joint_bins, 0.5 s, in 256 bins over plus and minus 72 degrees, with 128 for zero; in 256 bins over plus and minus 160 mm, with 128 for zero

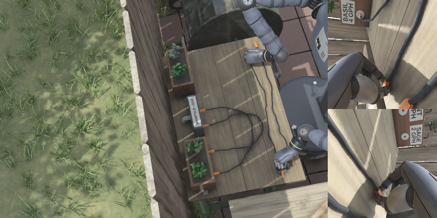R joints 97 12 -131 129 50 -109 111, 396 -168 13, 6 -64 -76, 100 0 7, 0, tips 13 38 124, 16 59 126, 7 44 66, -10 41 58, -21 40 53. L joints 57 86 -93 132 5 -75 57, 410 452 13, 9 64 -76, -100 5 -7, 0, tips 13 -38 124, 16 -59 127, 6 -44 65, -10 -40 58, -21 -40 52. Torso joints 680. Base. Camera 764 845 1894, 6 -40 -91, -97 18 -15

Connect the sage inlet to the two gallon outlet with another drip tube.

140 146 130 138 123 151 109 0 128 127 128 128 129 129 128 129 125 128 129 126 128 129 127 132 135 133 131 141 144 113 0 128 128 128 128 128 128 128 127 127 128 126 127 128 127 127 128 128 128 128
